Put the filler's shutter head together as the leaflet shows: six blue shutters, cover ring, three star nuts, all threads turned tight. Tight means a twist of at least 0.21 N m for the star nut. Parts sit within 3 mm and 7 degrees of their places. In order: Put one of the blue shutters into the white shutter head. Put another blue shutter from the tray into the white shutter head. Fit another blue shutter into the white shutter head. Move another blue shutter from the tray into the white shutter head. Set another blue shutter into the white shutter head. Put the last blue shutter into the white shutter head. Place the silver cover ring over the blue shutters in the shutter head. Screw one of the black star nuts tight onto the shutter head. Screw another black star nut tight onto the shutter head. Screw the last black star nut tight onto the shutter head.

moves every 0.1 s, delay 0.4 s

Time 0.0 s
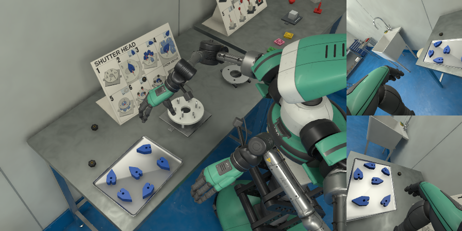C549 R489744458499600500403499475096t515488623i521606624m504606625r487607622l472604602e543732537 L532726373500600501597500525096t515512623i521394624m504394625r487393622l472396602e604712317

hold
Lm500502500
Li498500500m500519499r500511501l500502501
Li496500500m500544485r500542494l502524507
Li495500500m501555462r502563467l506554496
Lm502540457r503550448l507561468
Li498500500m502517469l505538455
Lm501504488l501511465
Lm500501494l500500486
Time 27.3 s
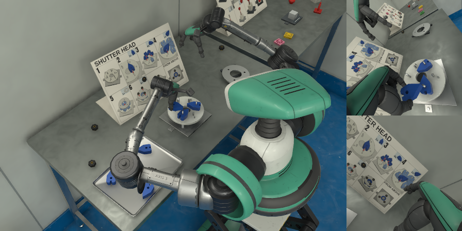C549 R524736548500600500425500566096t515488623i523606624m506606625r490540566l479539560e617728520 L506761492500600499477499403019t515478624i516433625m507455563r490457556l478458551e470727393

hold
hold
L501500501500500499500
L501500502499500497500
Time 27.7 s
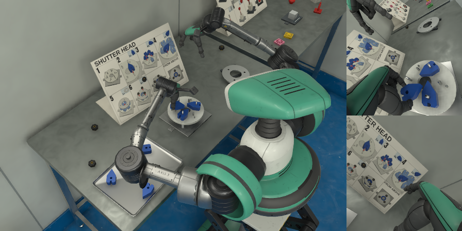C549 R524736548500600500425500566096t515488623i523606624m506606625r490540566l479539560e617728520 L506767496500600499482500402019t515478624i516433625m507455563r490457556l478458551e470729394

L501502501
L500505500
L500509500
L500510500
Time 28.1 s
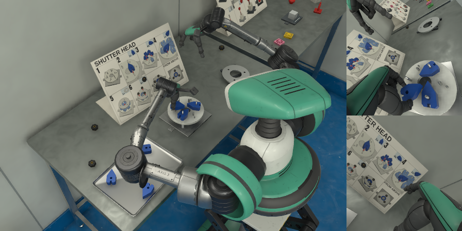C549 R524736548500600500425500566096t515488623i523606624m506606625r490540566l479539560e617728520 L507767496502600499482500402019t515478624i516433625m507455563r490457556l478458551e471729395

L501510499
L500509499
L500508500
L500506500
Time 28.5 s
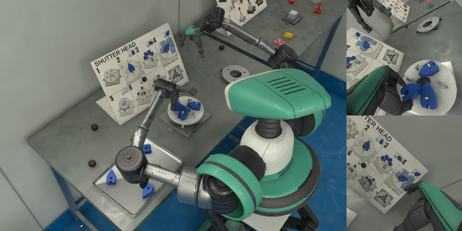C549 R524736548500600500425500566096t515488623i523606624m506606625r490540566l479539560e617728520 L507770497503600499482499402019t515478624i516433625m507455563r490457556l478458551e471731395

hold
hold
Lt501489498i501510498
L500500500t500496499i500503499
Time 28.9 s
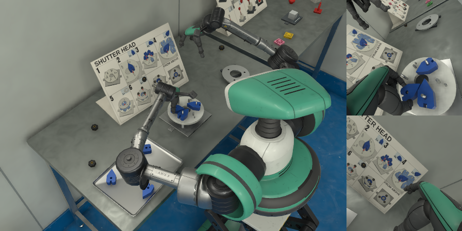C549 R524736548500600500425500566096t515488623i523606624m506606625r490540566l479539560e617728520 L507773497503600499482499402019t515478624i516434625m507455563r490457556l478458551e471732394

L500499500t500501500i500499500
L500497500t500501500i500499500
L500488500t500502500i500499500
L500477499500501500500t500502500i500498500
L498467492500508500500t500505500i500493500m500501502r500501501l500501501
